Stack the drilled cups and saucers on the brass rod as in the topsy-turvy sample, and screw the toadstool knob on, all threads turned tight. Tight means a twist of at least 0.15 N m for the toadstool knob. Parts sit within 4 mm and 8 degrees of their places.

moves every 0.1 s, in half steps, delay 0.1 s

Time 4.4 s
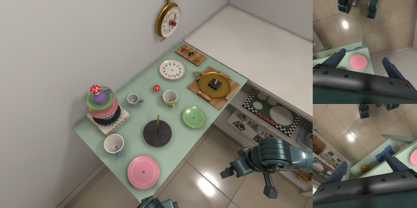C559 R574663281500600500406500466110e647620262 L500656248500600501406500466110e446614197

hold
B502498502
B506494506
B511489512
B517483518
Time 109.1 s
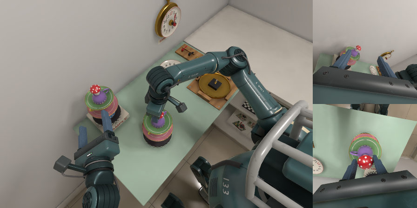C559 R505654329500600499467499406043e570616365 L456618308470516594580451534078e468631185

R501500502500614498500
R501500502500622498500e508472492
R500500502500624500500
R500500502500624500500
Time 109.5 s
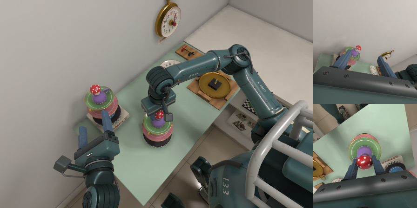C559 R505654329500600499410500457040e571613364 L456618308470516594580451534078e468631185

R500500502500624500500
R498500500500622498500e507472487
R498498500500622498500
R498498501500624498500
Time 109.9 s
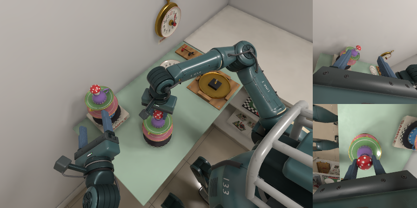C559 R505654329500600499410500544040e573608362 L456618308470516594580451534078e468631185

R496498501500624500500
R496498501500622500500e508468483
R496498501500622500500
R496498501500624500500
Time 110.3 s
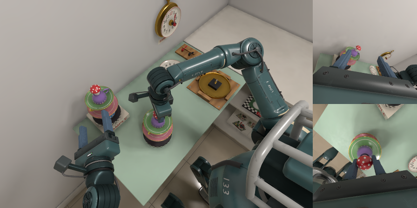C559 R505654329500600500478500597040e574602359 L456618308470516594580451534078e468631185

R496498501500624500500
R495498503500624500500e508466475
R495498503500622500500
R495498503502622500500
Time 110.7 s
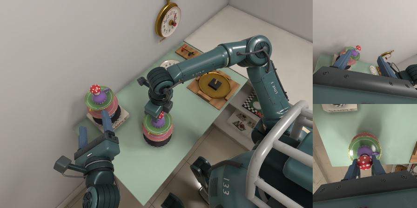C559 R505655328501600499563500578040e576596355 L456618308470516594580451534078e468631185

R495498503502624500500
R495498503502624500500e506466465
R497498503502624500500
R497498503500622498500
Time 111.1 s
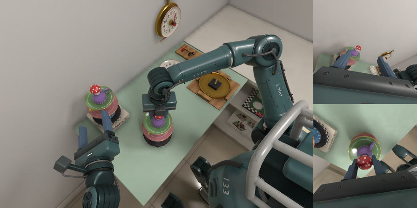C559 R505655328500600499600500500040e577589349 L456618308470516594580451534078e468631184

R497498503500622498500
R500498502500614498500e501470453
R500498502500574500500
R500498502500528500500
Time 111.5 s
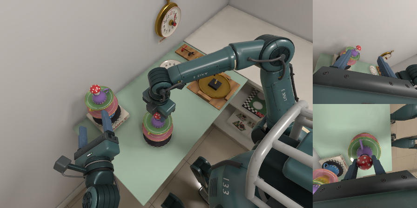C559 R505655329500600499567500426040e578583341 L456618308470516594580451534078e468631185

hold
hold
R500498502500452500511
R500498502500402500500
